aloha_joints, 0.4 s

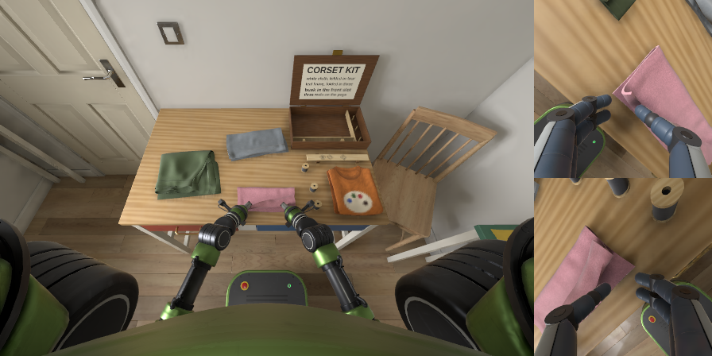R joints -21 -30 119 20 -29 136, 397 -103 833, 45 0 -89, -62 -72 -32, 32, tips 0 -25 146, 12 24 146, -12 25 147. L joints -19 -30 119 23 -30 131, 401 108 833, 45 0 -89, 62 -72 32, 32, tips 0 25 145, 12 -24 146, -12 -24 146. Torso joints 658. Base. Head 0 60. Camera 97 0 1647, 50 0 -87, 0 -100 0
[-0.333, -0.523, 2.068, 0.408, -0.521, 2.295, 0.25, 0.000, 0.025, 0.145, 0.012, -0.024, 0.146, -0.012, -0.024, 0.146, -0.369, -0.528, 2.070, 0.343, -0.505, 2.371, 0.26, 0.000, -0.025, 0.146, 0.012, 0.024, 0.146, -0.012, 0.025, 0.147, 0.658, 0.000, 0.000, 0.000, -0.001, 1.048]

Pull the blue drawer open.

[-0.295, -0.515, 2.167, 0.374, -0.768, 2.399, 0.25, 0.000, 0.025, 0.145, 0.012, -0.024, 0.146, -0.012, -0.024, 0.147, -0.333, -0.519, 2.170, 0.328, -0.756, 2.455, 0.26, 0.000, -0.026, 0.145, 0.012, 0.025, 0.147, -0.012, 0.024, 0.147, 0.658, 0.000, 0.000, 0.000, 0.001, 1.047]
